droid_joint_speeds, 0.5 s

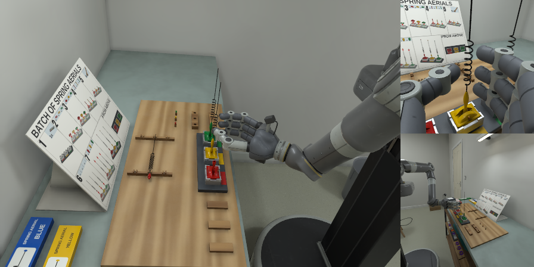R joints -50 81 -21 129 98 -91 150, 533 -66 161, 83 -56 -2, -56 -83 -1, 19, tips 0 -22 175, 30 20 178, 0 21 178, -30 20 178. Torso joints 915. Base. Camera 709 673 708, -12 -79 -60, -99 9 8

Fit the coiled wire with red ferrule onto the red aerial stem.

[0.33, -0.71, 0.33, -0.11, 0.01, 0.62, -1.07, 0.84, 0.000, 0.000, 0.000, 0.000, 0.002, 0.000, 0.000, 0.000, 0.000, 0.000, 0.000, 0.000, -0.001, 0.000, 0.000, 0.000]
